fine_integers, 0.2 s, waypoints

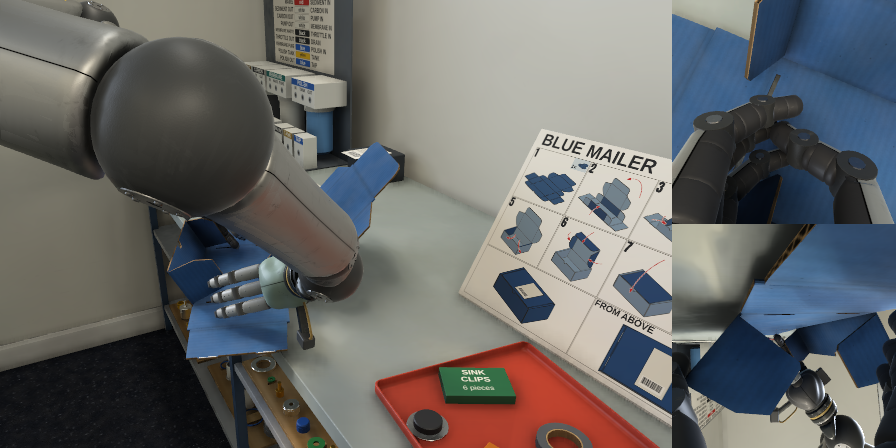R 508 -71 849, -2 86 -51, -100 -3 0, 126, tips 0 -84 140, 23 82 142, 0 83 141, -23 82 142. L 539 151 840, 58 0 -81, -1 -100 -1, 0, tips 0 -1 139, 23 4 140, 0 -12 146, -23 2 141. Base. Camera 254 -783 1265, 43 82 -39, 89 -46 0
50832,-7051,84884,-16146,15696,9247,12610,0,-8390,14013,2303,8243,14172,0,8276,14148,-2303,8201,14168,53948,15107,84025,-29880,152,-9629,0,0,-135,13887,2303,379,14036,0,-1159,14636,-2303,249,14076,0,0,0

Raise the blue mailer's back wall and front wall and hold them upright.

50836,-7049,84887,-16157,15689,9232,12610,0,-8389,13913,2303,8307,14119,0,8285,14113,-2303,8210,14159,53921,15124,84054,-29874,139,-9644,0,0,-34,13887,2303,-221,14437,0,-559,14436,-2303,-451,14476,-5,1,-2
